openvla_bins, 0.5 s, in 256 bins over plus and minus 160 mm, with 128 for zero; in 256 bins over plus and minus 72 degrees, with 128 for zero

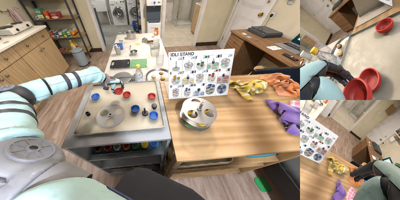R 478 -69 112, 2 67 74, 37 -70 61, 81, tips 13 -10 103, 18 89 104, 3 89 105. L -210 -64 737, 2 66 75, -64 59 -50, 49, tips 13 -9 105, 20 -71 106, 5 -71 105. Base. Head 22 45. Camera 578, -2 -67 -74

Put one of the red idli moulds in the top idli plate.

128 128 128 128 128 128 255 128 128 128 128 128 128 128 128 128 212 126 89 128 128 128 110 128 128 128 128 128 128 128 128 128 128 128 128 128 128
